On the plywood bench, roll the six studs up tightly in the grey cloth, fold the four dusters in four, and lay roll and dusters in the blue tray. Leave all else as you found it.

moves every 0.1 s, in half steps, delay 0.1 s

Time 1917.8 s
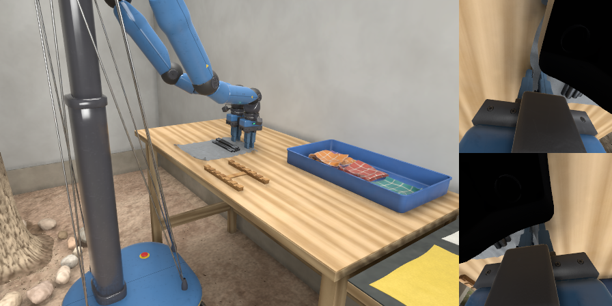C519 R527619617496600498587504549015e482538558 L512619643496600498416496446015e440538624

R494500496500500500494 L495500498500500500494
R494500496500500500494 L492500497501500502494
R494502496
L499502498
hold
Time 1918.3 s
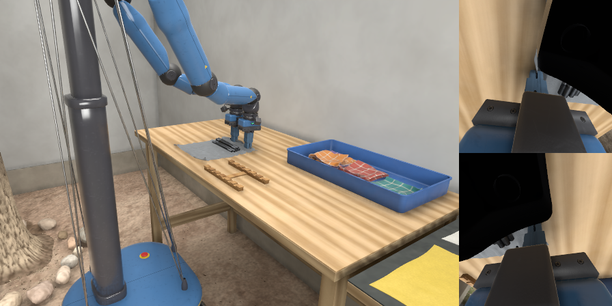C519 R525619616496600498587505549002e480539557 L510619642496600497416495446002e439538623

hold
R500496500 L499496498499500498500
R500492500502500499500 L499490498501500497500
R500486500505500496500 L498484501505500496500
R499482498504500494500 L497478499504500494500
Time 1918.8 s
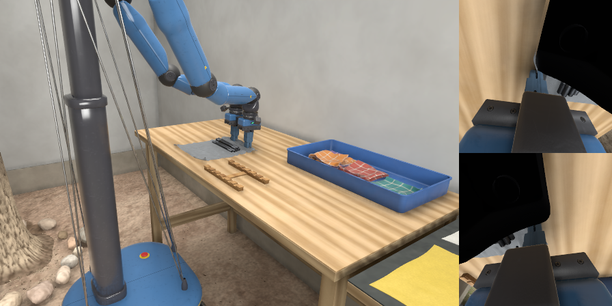C519 R525618616497600498587504549002e480539556 L510618642497600498416496446002e438539623

R497476497505500491500 L496472495505500491500
R491472495506500489500 L491470495507500490500
R489472494508498488500 L489470494508500488500
R488472492510498487500 L485470491508500488500
R484474489510500487500 L481472486510500487500
